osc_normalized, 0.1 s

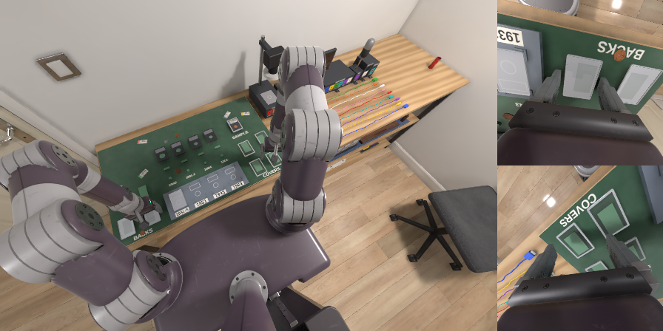R 332 -330 881, 0 0 -100, 46 89 0, 94. L 351 255 832, 0 0 -100, 0 100 0, 70. Base. Head -27 63. Camera -2 -29 1653, 40 -21 -89, -46 -89 0

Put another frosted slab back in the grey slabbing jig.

[0.000, 0.000, 0.000, 0.000, 0.000, 0.000, -1.00, -0.002, 0.000, -0.004, -0.003, -0.002, 0.000, -0.48, 0.000, 0.000, 0.000, 0.000, 0.000]
